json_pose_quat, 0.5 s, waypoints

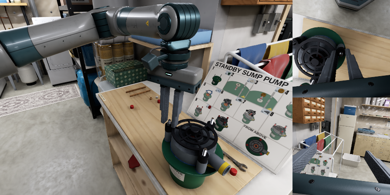R 520 -382 537, 98 19 -7, 18 -98 -3, 128. L 538 -20 206, 0 0 -100, -38 93 0, 23. Base. Camera 298 -293 491, 44 74 -50, 86 -52 -1
{"right": {"position": [0.520, -0.382, 0.537], "rotation": [0.075, -0.730, -0.057, -0.677], "gripper": 0.128}, "left": {"position": [0.538, -0.020, 0.206], "rotation": [0.001, 0.192, -0.981, -0.001], "gripper": 0.023}, "base": [0.000, 0.000, 0.000]}

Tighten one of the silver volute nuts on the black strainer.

{"right": {"rotation": [0.074, -0.730, -0.057, -0.677]}, "left": {"position": [0.538, -0.021, 0.206], "rotation": [0.000, 0.733, -0.680, -0.002]}}
